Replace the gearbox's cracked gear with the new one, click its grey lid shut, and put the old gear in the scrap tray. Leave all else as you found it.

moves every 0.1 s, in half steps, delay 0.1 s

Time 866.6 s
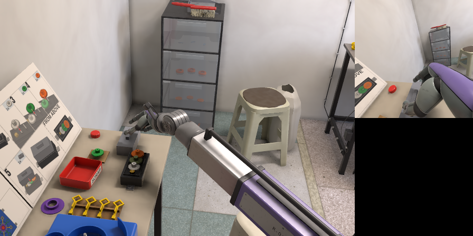C531 R464683540419558508510500600031t515513622i515582623m506536585r491531577l482531569e521662490

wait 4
R502496499
hold
hold
hold
Rt500499500i500501500m500500501
Rt500495501i502507499m499505507
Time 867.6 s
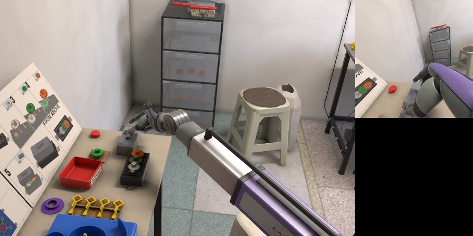C531 R464683540419558508510500600031t515513622i515582623m506536587r492531578l482532570e521661490

Rt500487501i504514498m498523527
Rt500482500i504516497m498552535
Rt500483499i506514497m501559525
Rm502538510
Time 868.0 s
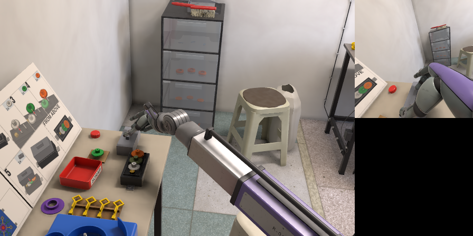C531 R464683540419558508510500600073t515497623i519597621m504573621r492531578l482532570e521661490

Rm502521500
hold
Ri501501500
R502496496500498500500t500504500i501497501m500498499
